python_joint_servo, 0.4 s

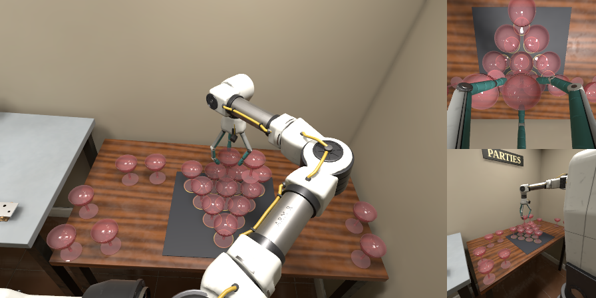R joints 106 44 -107 89 100 -83 -17, 651 -284 973, 0 0 -100, 50 86 0, 75, tips 0 -43 199, 38 22 199, -38 22 199. Torso joints 356. Base. Camera -76 -215 1733, 71 -4 -70, 1 -100 7
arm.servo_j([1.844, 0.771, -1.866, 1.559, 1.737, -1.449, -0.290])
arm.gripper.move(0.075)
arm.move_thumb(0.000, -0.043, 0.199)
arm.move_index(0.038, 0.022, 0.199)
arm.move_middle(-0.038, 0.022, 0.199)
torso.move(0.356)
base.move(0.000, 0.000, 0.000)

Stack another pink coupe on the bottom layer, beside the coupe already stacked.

arm.servo_j([1.838, 0.772, -1.866, 1.561, 1.732, -1.442, -0.288])
arm.gripper.move(0.073)
arm.move_index(0.038, 0.021, 0.199)
